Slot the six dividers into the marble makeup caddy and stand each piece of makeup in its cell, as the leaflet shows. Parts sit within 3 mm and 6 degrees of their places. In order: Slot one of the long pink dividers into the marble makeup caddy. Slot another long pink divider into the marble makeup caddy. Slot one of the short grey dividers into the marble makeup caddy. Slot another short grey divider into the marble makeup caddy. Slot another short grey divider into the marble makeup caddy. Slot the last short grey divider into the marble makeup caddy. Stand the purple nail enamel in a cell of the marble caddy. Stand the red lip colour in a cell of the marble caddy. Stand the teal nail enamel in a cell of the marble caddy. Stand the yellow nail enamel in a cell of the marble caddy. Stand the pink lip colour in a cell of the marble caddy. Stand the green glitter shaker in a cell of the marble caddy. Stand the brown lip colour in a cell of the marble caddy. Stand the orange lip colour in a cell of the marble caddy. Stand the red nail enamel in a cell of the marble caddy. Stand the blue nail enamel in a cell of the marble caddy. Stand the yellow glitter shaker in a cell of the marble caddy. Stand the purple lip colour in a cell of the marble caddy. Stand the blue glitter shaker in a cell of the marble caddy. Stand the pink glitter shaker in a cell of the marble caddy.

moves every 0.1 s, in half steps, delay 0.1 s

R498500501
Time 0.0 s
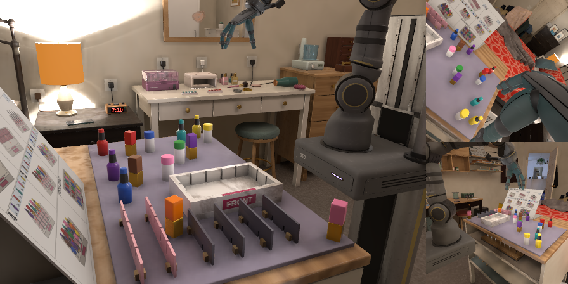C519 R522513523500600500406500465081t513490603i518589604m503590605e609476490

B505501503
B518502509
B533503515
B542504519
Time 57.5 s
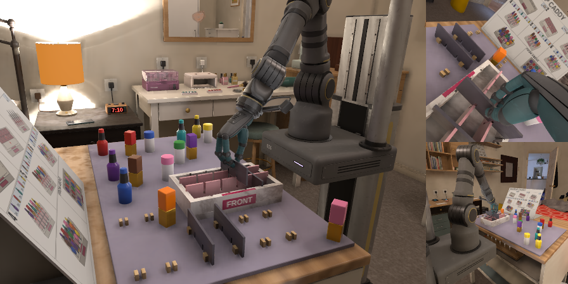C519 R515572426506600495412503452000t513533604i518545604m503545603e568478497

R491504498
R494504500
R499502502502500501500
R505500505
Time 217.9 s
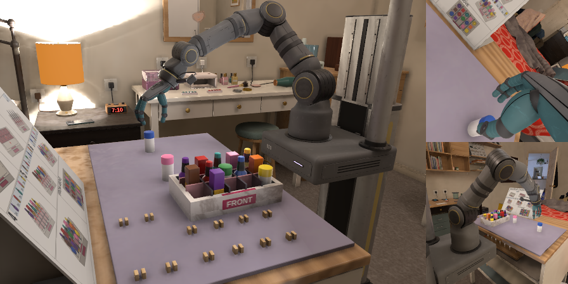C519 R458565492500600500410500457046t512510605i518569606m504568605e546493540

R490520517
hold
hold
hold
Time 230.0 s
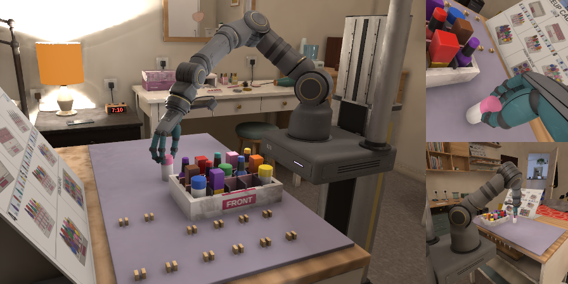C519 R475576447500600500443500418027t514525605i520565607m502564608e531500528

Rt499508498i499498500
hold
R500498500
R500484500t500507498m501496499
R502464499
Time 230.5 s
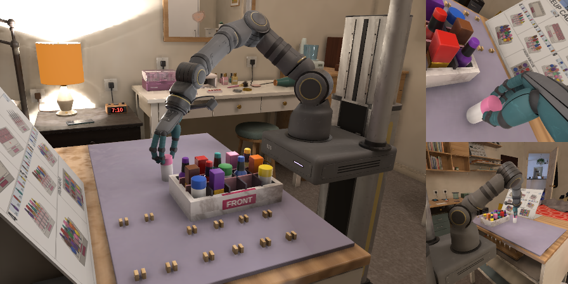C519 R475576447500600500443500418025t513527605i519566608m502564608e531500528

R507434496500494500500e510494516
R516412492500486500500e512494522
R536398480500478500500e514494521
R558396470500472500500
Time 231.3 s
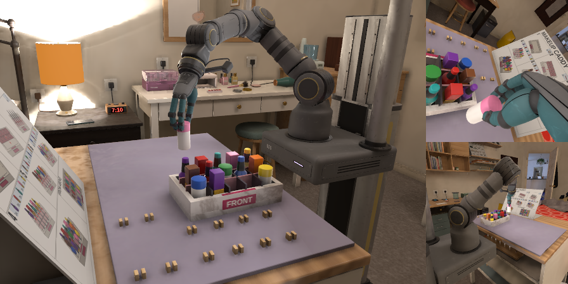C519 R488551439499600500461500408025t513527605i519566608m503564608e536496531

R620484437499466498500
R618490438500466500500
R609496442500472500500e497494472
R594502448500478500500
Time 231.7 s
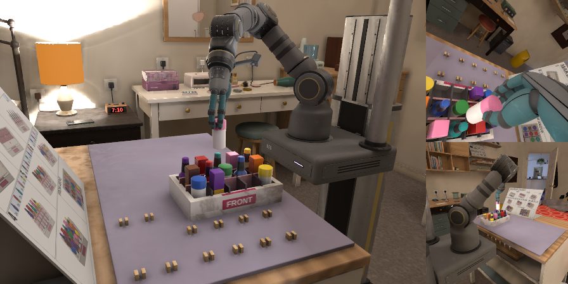C519 R509548429500600500481500402025t513527605i519566608m503564608e538494528

R569512463499488498500
R542520479
R518518491
hold
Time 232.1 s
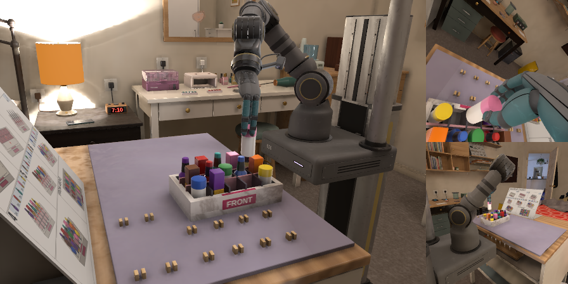C519 R522549421500600501491501400025t513527605i519566608m503564608e538492523

R500502500
hold
hold
R499514502494500500500
R499532504490500501500
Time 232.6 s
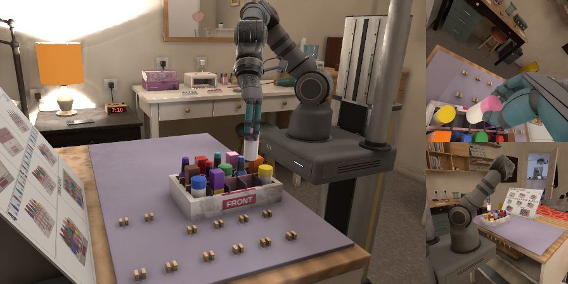C519 R523551421500600500491500400025t513527605i519566608m503564608e538492523

R499552504488500501500
R499564504490500501500
R501570502
R501570502
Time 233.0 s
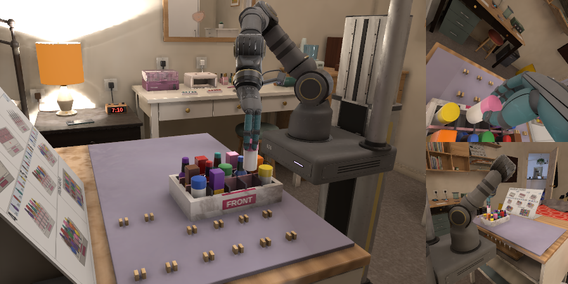C519 R523558421500600495491495401025t513527605i519566608m503564608e537493524

R500564500
R498554501
R498542501
R499530502
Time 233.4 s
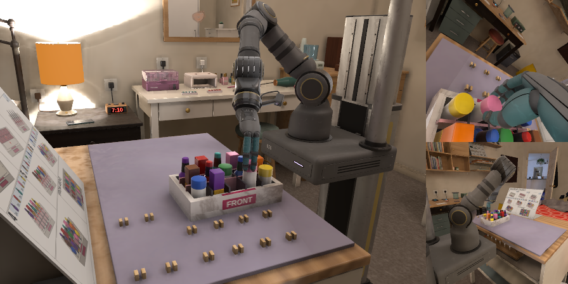C519 R523570421500600493491493401025t513527605i519566608m503564608e535494521

R501516502
hold
hold
R498502501
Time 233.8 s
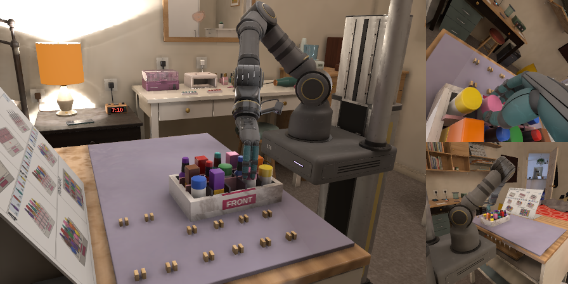C519 R523573421500600493491493401025t513527605i519566607m503564608e535494520

hold
Rt499496500i500502500m500504500
Rt499497500i500503500
Rt500497499i500503500m500504500
Rt500497500i500501500
Rt499498499i499502499m500502499
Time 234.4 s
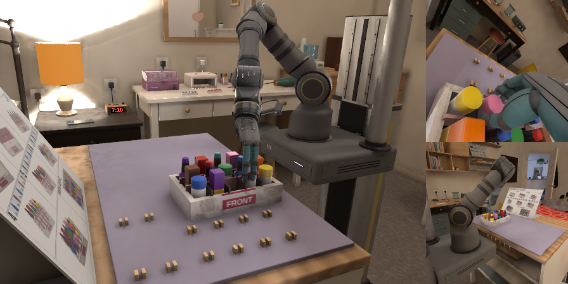C519 R523574421500600493491493401032t513524605i519569608m503568608e535494520

Rt499499500m501502499
Rm501502499
Ri500502499m500502499
Ri500502499
hold
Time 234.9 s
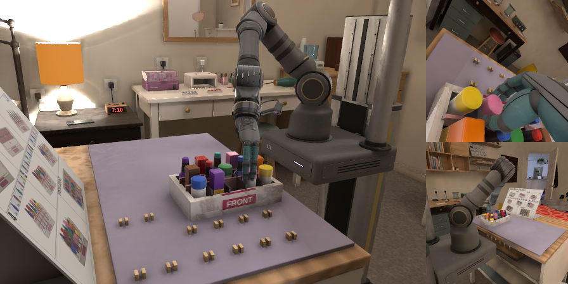C519 R523574421500600493491493401036t512523604i518571606m503571607e535494520

Ri500499500m500500499
hold
Rm500499499
hold
R498498501
R498486501
R500468500
R501448502
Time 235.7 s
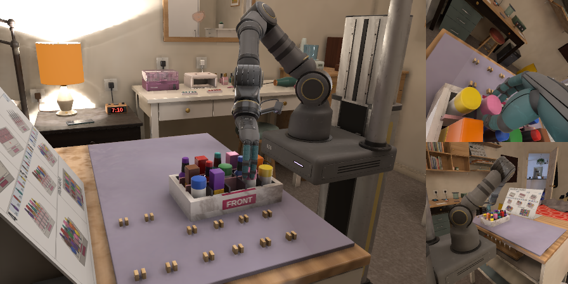C519 R523572421500600493491493401035t512523604i518570606m503570605e535494520

R500436500
R499442502
R498454501
R500474500
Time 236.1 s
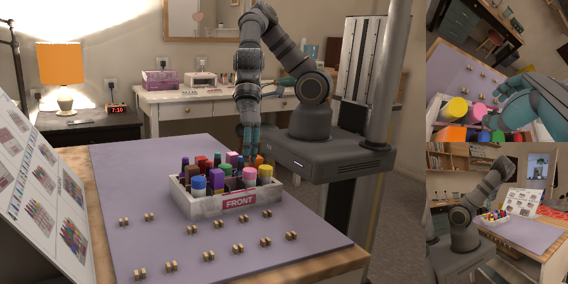C519 R523563421499600493491493401035t512523604i518570606m503570605e537493523

R500488500
hold
hold
R508492492500502500500t501489500i500497499m500497500
R519482478502506499500t501483500i500503499m500503500
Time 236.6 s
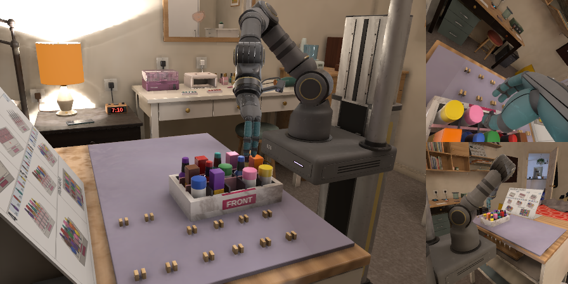C519 R523560421500600493491493401035t512523604i518570606m503570605e537493524

R537468461502518499500t501480500i500509500m500509500e541460458
R549458450504528499500t500480500i500515500m500515500
R557452441504538499500t500482498i500515499m500517500
R562448436504542499500t500488498i500510499
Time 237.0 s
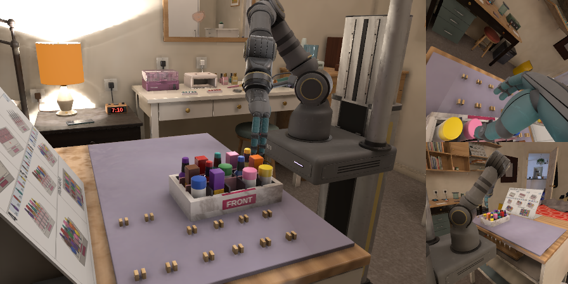C519 R528556416499600495483495402065t513501605i518578606m503578606e543488518

R561446434504544499500i500505499
R563444434504544499500
R564444436504544499500
R562444436502542499500
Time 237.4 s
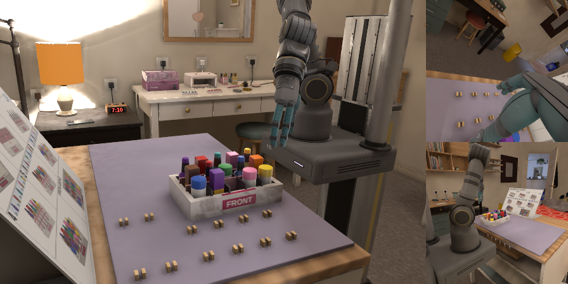C519 R539547404500600498458498409081t513489603i518588605m503590605e559480505

R560448439502538499500
R556458444502530499500
R543480458502520499500
R526504474
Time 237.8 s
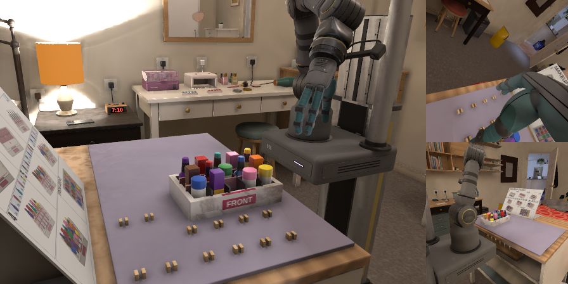C519 R549538394500600500438500421081t513489603i518587605m503590605e561481494

R510512489
hold
R500502500
hold
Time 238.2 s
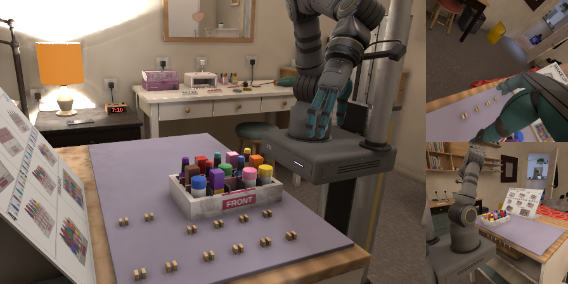C519 R553539390500600501435500424081t513489603i518587605m503590605e560483490

hold
hold
hold
hold
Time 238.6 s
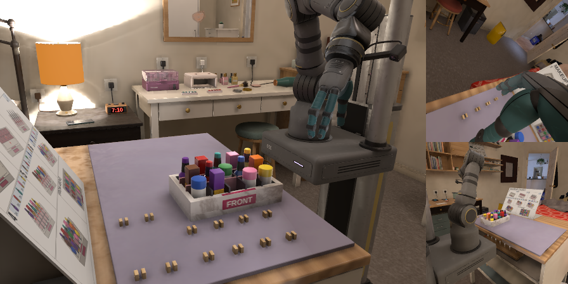C519 R553539390500600501435500424081t513489603i518587605m503590605e560483489

hold
hold
hold
hold
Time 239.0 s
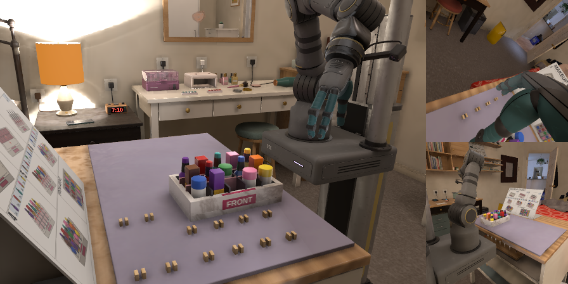C519 R553539390500600501435500424081t513489603i518587605m503590605e560483489

done
